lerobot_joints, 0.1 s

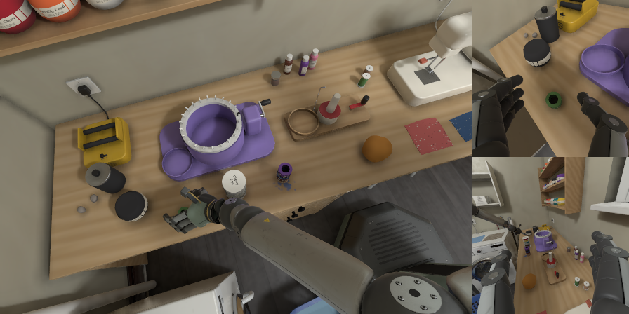R joints 23 34 5 120 -70 14 152, 517 -96 463, 30 95 -7, 95 -30 -1, 126, tips 0 -75 145, 23 74 147, 0 74 147, -23 74 147. L joints 13 90 -60 68 -8 -20 -158, 395 900 127, 40 66 -64, 69 -67 -27, 89, tips 0 54 145, 23 -52 147, 0 -52 147, -23 -53 147. Torso joints 790. Camera 207 730 834, 39 -4 -92, -27 -96 -7
{"right_j1.pos": 23.5, "right_j2.pos": 33.8, "right_j3.pos": 5.0, "right_j4.pos": 120.1, "right_j5.pos": -70.0, "right_j6.pos": 14.1, "right_j7.pos": 152.2, "right_grip.pos": 100, "right_thumb_x.pos": 0.0, "right_thumb_y.pos": -75.3, "right_thumb_z.pos": 145.1, "right_index_x.pos": 23.0, "right_index_y.pos": 73.6, "right_index_z.pos": 146.7, "right_middle_x.pos": 0.0, "right_middle_y.pos": 73.6, "right_middle_z.pos": 146.7, "right_ring_x.pos": -23.0, "right_ring_y.pos": 73.6, "right_ring_z.pos": 146.7, "left_j1.pos": 12.5, "left_j2.pos": 89.8, "left_j3.pos": -59.8, "left_j4.pos": 68.1, "left_j5.pos": -8.4, "left_j6.pos": -20.2, "left_j7.pos": -157.9, "left_grip.pos": 70, "left_thumb_x.pos": 0.0, "left_thumb_y.pos": 54.2, "left_thumb_z.pos": 145.0, "left_index_x.pos": 23.0, "left_index_y.pos": -52.1, "left_index_z.pos": 146.9, "left_middle_x.pos": 0.0, "left_middle_y.pos": -52.2, "left_middle_z.pos": 146.7, "left_ring_x.pos": -23.0, "left_ring_y.pos": -52.7, "left_ring_z.pos": 147.2, "t1.pos": 790.2}

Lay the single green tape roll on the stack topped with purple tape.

{"right_j1.pos": 23.6, "right_j2.pos": 33.7, "right_j3.pos": 4.9, "right_j4.pos": 120.1, "right_j5.pos": -70.0, "right_j6.pos": 14.0, "right_j7.pos": 152.2, "right_grip.pos": 100, "right_thumb_x.pos": 0.0, "right_thumb_y.pos": -75.3, "right_thumb_z.pos": 145.1, "right_index_x.pos": 23.0, "right_index_y.pos": 73.6, "right_index_z.pos": 146.8, "right_middle_x.pos": 0.0, "right_middle_y.pos": 73.6, "right_middle_z.pos": 146.8, "right_ring_x.pos": -23.0, "right_ring_y.pos": 73.6, "right_ring_z.pos": 146.8, "left_j1.pos": 13.0, "left_j2.pos": 87.3, "left_j3.pos": -59.4, "left_j4.pos": 64.9, "left_j5.pos": -8.6, "left_j6.pos": -19.3, "left_j7.pos": -159.8, "left_grip.pos": 66, "left_thumb_x.pos": 0.0, "left_thumb_y.pos": 49.2, "left_thumb_z.pos": 145.0, "left_index_x.pos": 23.0, "left_index_y.pos": -49.1, "left_index_z.pos": 146.9, "left_middle_x.pos": 0.0, "left_middle_y.pos": -49.2, "left_middle_z.pos": 146.7, "left_ring_x.pos": -23.0, "left_ring_y.pos": -50.7, "left_ring_z.pos": 147.2, "t1.pos": 790.0}
